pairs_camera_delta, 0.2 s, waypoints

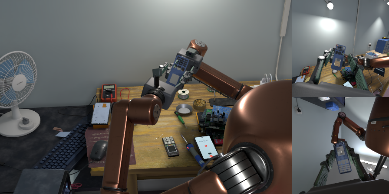R 109 -73 1620, -36 44 -83, 90 40 -18, 46. L 97 -84 1533, 37 -48 80, 90 40 -18, 62. Camera 1230, -2 -82 -57

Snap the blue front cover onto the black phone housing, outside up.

R: position x=+0 y=+0 z=+0 grip=-8 | L: position x=+3 y=-1 z=+12 grip=-3
